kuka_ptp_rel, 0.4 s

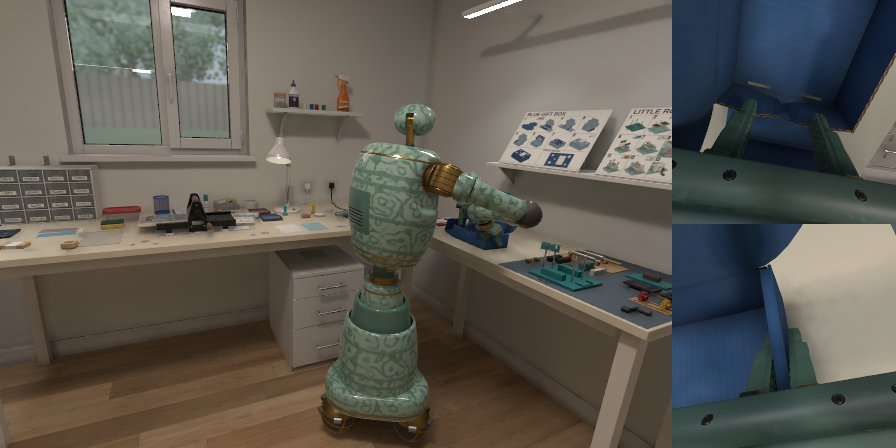R joints 76 33 -95 113 54 -98 121, 525 -114 27, 66 -3 -75, -4 -100 1, 11. L joints 84 22 -80 86 114 -114 8, 523 94 72, 0 1 -100, -100 2 0, 53. Torso joints 303. Base. Camera -795 -1231 501, 40 88 -26, 91 -40 4

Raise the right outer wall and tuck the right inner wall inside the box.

R: PTP_REL {A1 0.34, A2 0.28, A3 0.61, A4 0.40, A5 1.40, A6 -0.50, A7 -0.13}
R: GRIP(9.0)
L: PTP_REL {A1 0.07, A2 0.02, A3 -0.01, A4 0.07, A5 0.07, A6 -0.04, A7 0.07}
L: GRIP(54.3)
